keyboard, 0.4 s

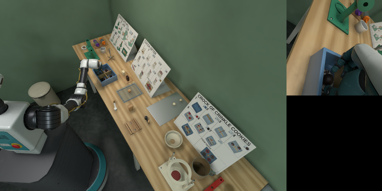R -399 1025 1035, 10 99 6, -29 -3 96, 16, tips 14 25 124, 15 69 125, 6 43 72, -10 40 65, -22 40 57. Base. Camera 1072, 0 80 60, 100 0 0

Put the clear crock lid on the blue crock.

> r42 index 0 1 0 middle 0 0 1 little 0 0 1
